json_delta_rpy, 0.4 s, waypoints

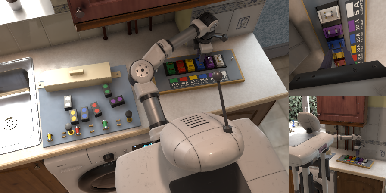R 727 -306 96, -1 0 -100, -99 13 1, 33. Base. Camera -58 200 1252, 49 -14 -86, -30 -95 -1

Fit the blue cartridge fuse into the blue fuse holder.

{"arm": {"position": {"x": 2.0, "y": -5.5, "z": -9.8}, "rotation": {"roll": -0.2, "pitch": -0.2, "yaw": 0.0}, "grip": 0.25}}
